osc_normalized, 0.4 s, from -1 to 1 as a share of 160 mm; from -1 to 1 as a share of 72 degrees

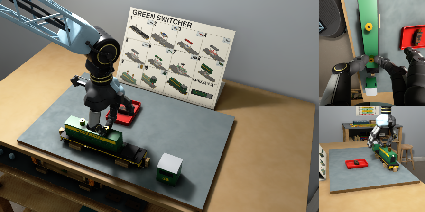R 481 -507 129, 0 -1 -100, 87 -50 0, 10, tips 0 -19 175, 30 94 177, 0 14 178, -30 95 176. Camera -246 -617 857, 75 -5 -66, -2 -100 5

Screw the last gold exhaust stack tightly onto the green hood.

[-0.003, -0.012, -0.001, 0.000, -0.003, -0.568, 1.00, 0.000, 0.000, 0.000, 0.000, 0.000, 0.000, 0.000, 0.000, 0.000, 0.000, 0.000, 0.000]
